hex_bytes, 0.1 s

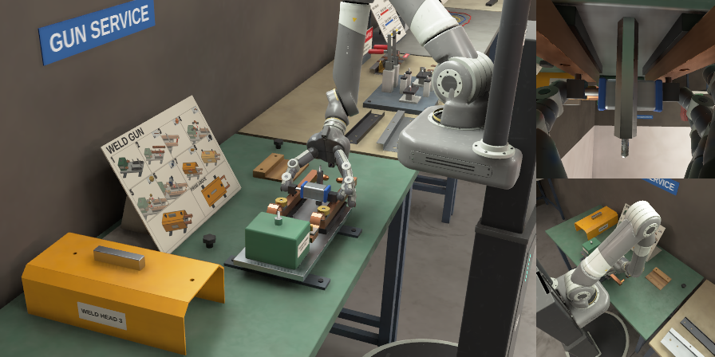R 121 741 1526, -30 56 -77, 93 -2 -38, 123, tips 0 -76 176, 30 94 176, 0 70 179, -30 95 176. Base. Camera 851, 0 42 91, 100 0 0

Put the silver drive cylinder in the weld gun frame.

8207FF815800800800498800800800800800800800800800800800800800800800
